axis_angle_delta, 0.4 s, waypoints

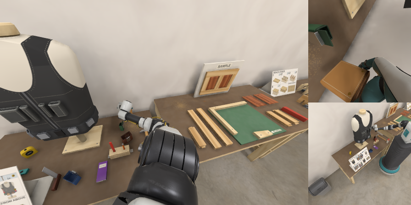R 438 -696 159, -2 -76 -65, 97 13 -18, 92, tips 15 -6 124, 24 102 125, 7 99 125, -10 42 56, -22 42 51. Base. Head -75 39. Camera 17 -89 802, 19 -75 -63, -97 -26 1

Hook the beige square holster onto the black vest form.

position: 0.6 -0.8 1.1; rotation: -0.11 -0.99 0.00 0.6; gripper: 7.7; thumb: 0.1 2.8 0.2; index: -0.1 -1.7 0.3; middle: 0.0 -1.8 -0.1; ring: 0.0 0.1 0.0; little: 0.0 0.0 0.0
base: 0.0 0.0 0.0
